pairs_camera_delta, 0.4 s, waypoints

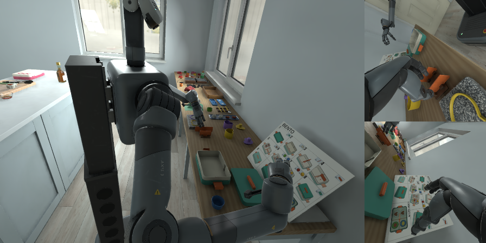R 368 223 655, 53 57 62, 21 -81 55, 96, tips 17 -13 122, 29 106 123, 6 107 125, -18 107 121. L 138 16 1281, 39 81 45, -6 -46 88, 40, tips 17 -19 124, 26 -75 125, 6 -75 124, -13 -40 67. Base. Camera 669, 8 -88 -46

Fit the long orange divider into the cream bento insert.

R: position x=+0 y=+0 z=+0 | L: position x=+0 y=+14 z=+11 rotation rx=+0.4 ry=-0.2 rz=-0.5 grip=-13 thumb thumb_x=+0 thumb_y=-6 thumb_z=+0 index index_x=+0 index_y=+5 index_z=+0 middle middle_x=+0 middle_y=+6 middle_z=+0 ring ring_x=+0 ring_y=+0 ring_z=+0 | base forward=+0 left=+0 turn_left=+0.0
